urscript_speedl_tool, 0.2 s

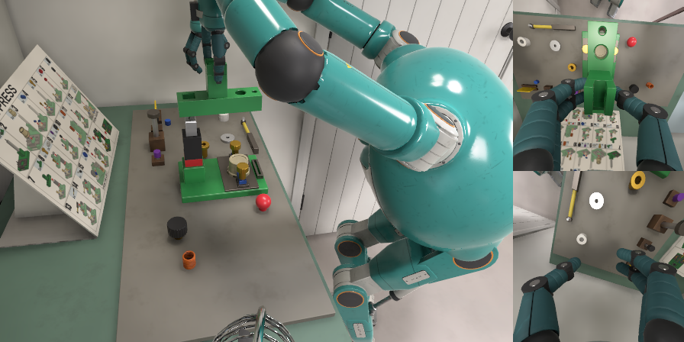R -114 392 991, 0 100 1, -80 0 -60, 51, tips 0 -35 145, 12 34 146, -12 34 146. L -67 300 727, 3 100 1, 23 0 -97, 30, tips 0 25 145, 12 -22 146, -12 -22 146. Base. Camera 599, 3 61 80, 100 -5 0

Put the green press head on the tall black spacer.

speedl(in_tool([0.000, 0.000, 0.000, 0.00, 0.00, 0.00]), a=5) # right
rq_move(151) # right
set_thumb([0.000, 0.000, 0.000]) # right
set_index([0.000, 0.000, 0.000]) # right
set_middle([0.000, 0.000, 0.000]) # right
speedl(in_tool([0.000, 0.001, 0.024, 0.00, 0.00, 0.00]), a=5) # left
rq_move(225) # left
set_thumb([0.000, 0.000, 0.000]) # left
set_index([0.000, 0.000, 0.000]) # left
set_middle([0.000, 0.000, 0.000]) # left
set_base([0.000, 0.000, 0.00])
